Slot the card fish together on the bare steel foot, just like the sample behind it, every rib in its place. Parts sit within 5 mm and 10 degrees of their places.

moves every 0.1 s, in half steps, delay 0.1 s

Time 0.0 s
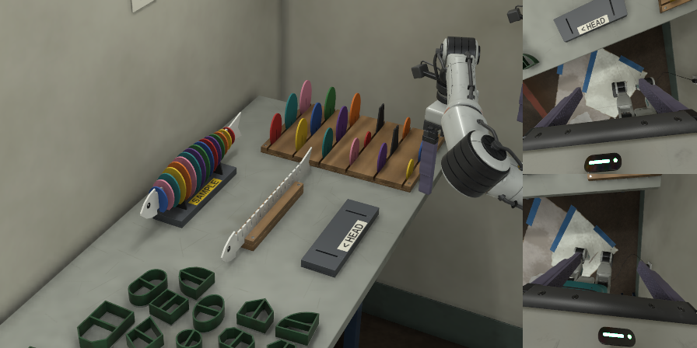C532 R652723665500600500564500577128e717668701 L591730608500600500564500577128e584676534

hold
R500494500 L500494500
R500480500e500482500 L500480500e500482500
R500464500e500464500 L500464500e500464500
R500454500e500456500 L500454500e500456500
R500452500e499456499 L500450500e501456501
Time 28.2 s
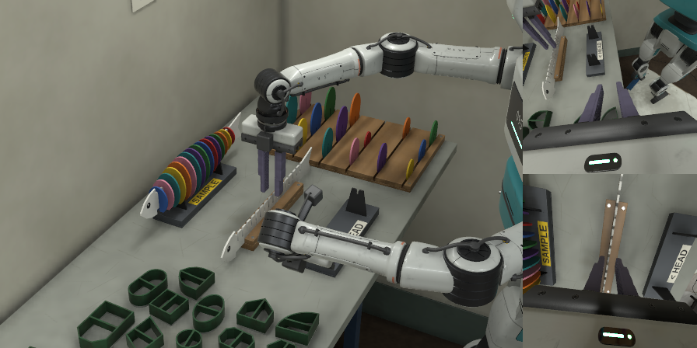C532 R506769652500600500589500454025e575697681 L529749566532571563589500454030e578701498

R497510500
R496522501
R496536501
R497542500
R499534499
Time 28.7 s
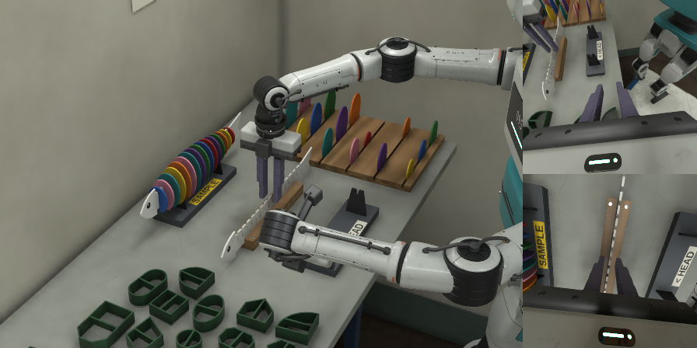C532 R505776652500600500589500454025e575701679 L529749566532571563589500454030e578701498

R500520500
R500510500
hold
hold
R500498500500502500476
hold
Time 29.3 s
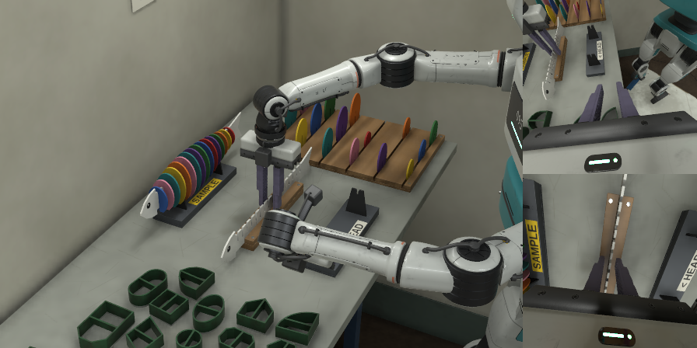C532 R505779652500600500589500454025e575702679 L529749566532571563589500454030e578701498

hold
hold
hold
hold
hold
hold
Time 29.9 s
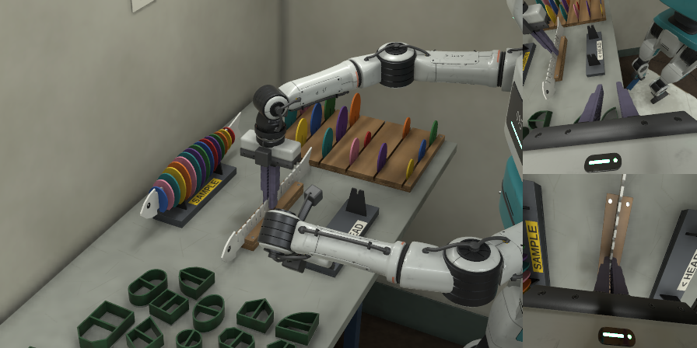C532 R505778652500600500588500453004e575702679 L529749566532571563589500454030e578701498

R500488500
R500470500
R506446497
R517428492
R540428478 L500500500
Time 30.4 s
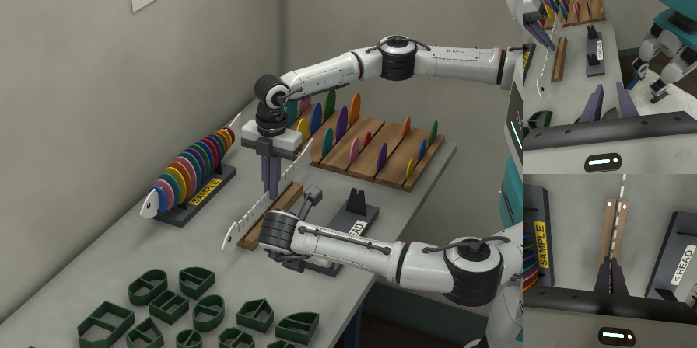C532 R507767651500600500589501453004e575696682 L529749566532571563589500454030e578701498

R567438465
R582452458e522460548
R590466454e521470541
R592476451e517484531
R594484450e514486523
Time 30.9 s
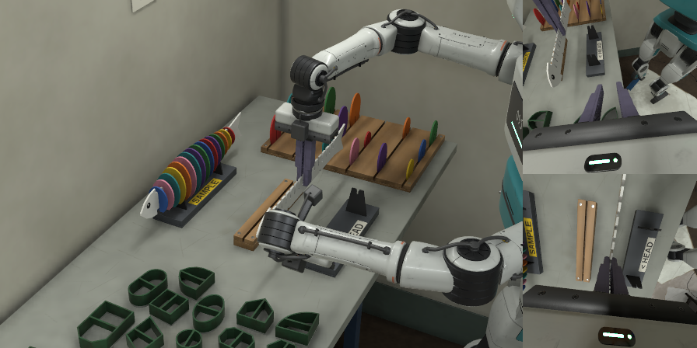C532 R526756641499600501589501453004e580688693 L529749566532571563589500454030e578701498

R587498454
R574510461
R545518475
R521522487
R507516496
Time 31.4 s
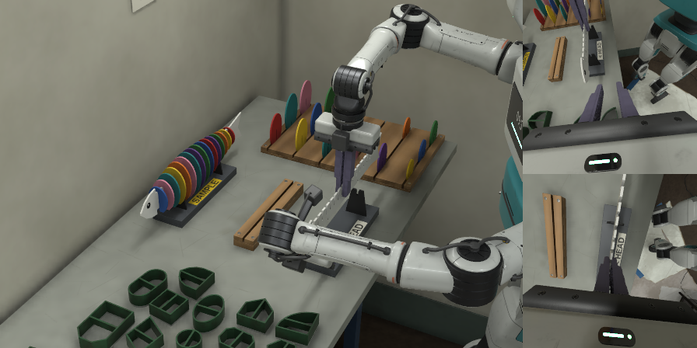C532 R545757631500600500588500453004e582687696 L529749566532571563589500454030e578701498

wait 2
R500500500
hold
R500504500
R500508500
R500510500
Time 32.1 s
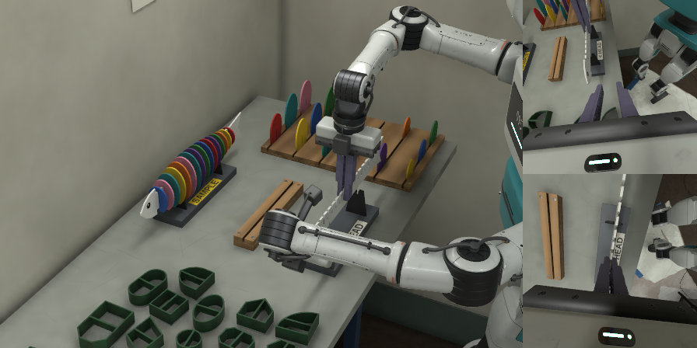C532 R545759631500600500588500453004e582688696 L529749566532571563589500454030e578701498

R500510500
R500510500
R499510501
R499510501
R500510500
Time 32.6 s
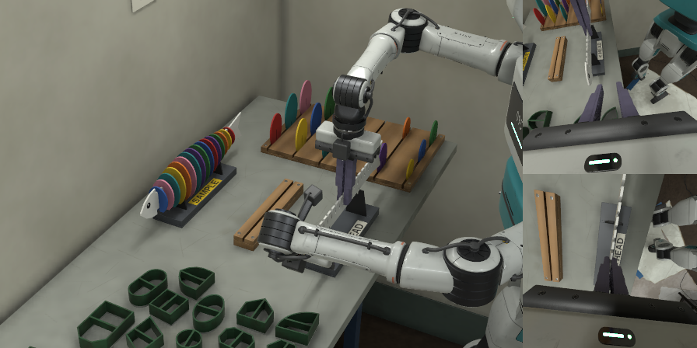C532 R545762631500600500589500453004e582690696 L529749566532571563589500454030e578701498

R500510500
R500510500
R500510500
R500512497
R500512497
